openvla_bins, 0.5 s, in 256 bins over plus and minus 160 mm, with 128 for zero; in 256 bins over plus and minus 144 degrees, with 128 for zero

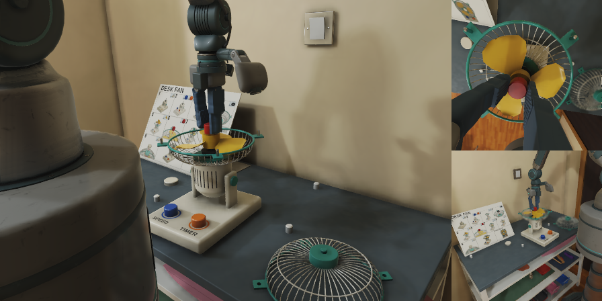R -28 -55 844, 3 94 33, 66 23 -72, 30. Base. Camera 464, -4 -94 -33

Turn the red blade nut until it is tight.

116 129 127 130 177 145 0 128 128 128
